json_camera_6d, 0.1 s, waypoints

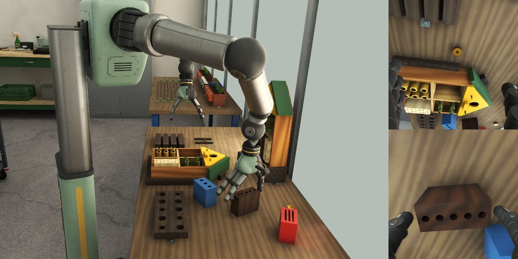R 180 217 1157, -4 94 33, -85 14 -50, 108, tips 0 -64 145, 23 103 129, 0 62 147, -23 103 129. L -36 -62 1601, 1 100 3, 99 -2 15, 126, tips 0 75 145, 23 -74 147, 0 -74 147, -23 -74 147. Base. Camera 659, 4 -94 -33
{"right": {"position": [0.180, 0.217, 1.157], "rotation": [0.520, 0.307, -0.797, -0.853, 0.138, -0.503], "gripper": 0.108, "thumb": [0.000, -0.064, 0.145], "index": [0.023, 0.103, 0.129], "middle": [0.000, 0.062, 0.147], "ring": [-0.023, 0.103, 0.129]}, "left": {"position": [-0.036, -0.062, 1.601], "rotation": [-0.154, -0.031, 0.988, 0.988, -0.017, 0.153], "gripper": 0.126, "thumb": [0.000, 0.075, 0.145], "index": [0.023, -0.074, 0.147], "middle": [0.000, -0.074, 0.147], "ring": [-0.023, -0.074, 0.147]}, "base": [0.000, 0.000, 0.000]}

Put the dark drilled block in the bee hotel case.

{"right": {"position": [0.180, 0.217, 1.157], "rotation": [0.509, 0.309, -0.804, -0.860, 0.128, -0.495], "gripper": 0.103, "thumb": [0.000, -0.059, 0.145], "index": [0.023, 0.103, 0.128], "middle": [0.000, 0.059, 0.147], "ring": [-0.023, 0.103, 0.130]}, "left": {"position": [-0.036, -0.062, 1.602], "rotation": [-0.154, -0.030, 0.988, 0.988, -0.017, 0.153], "gripper": 0.126, "thumb": [0.000, 0.076, 0.145], "index": [0.023, -0.073, 0.147], "middle": [0.000, -0.074, 0.147], "ring": [-0.023, -0.074, 0.147]}, "base": [0.000, 0.001, 0.000]}
